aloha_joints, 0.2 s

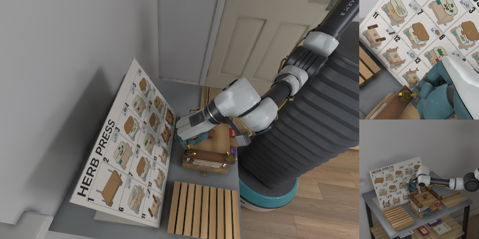R joints 32 -1 64 -24 -66 40, 614 -280 119, 1 0 -100, 81 -59 1, 0, tips 21 44 80, 17 52 126, 7 44 74, -10 41 66, -22 39 60. Torso joints 460. Base. Camera 841 -142 608, -46 -37 -80, -70 71 8
[0.564, -0.017, 1.112, -0.418, -1.146, 0.706, 0.00, 0.021, 0.044, 0.080, 0.017, 0.052, 0.126, 0.007, 0.044, 0.074, -0.010, 0.041, 0.066, -0.022, 0.039, 0.060, 0.460, 0.000, 0.000, 0.000]

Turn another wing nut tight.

[0.575, -0.044, 1.076, -0.524, -1.219, 0.882, 0.00, 0.021, 0.044, 0.080, 0.018, 0.046, 0.124, 0.007, 0.043, 0.075, -0.010, 0.040, 0.067, -0.022, 0.039, 0.060, 0.460, 0.000, 0.000, 0.000]
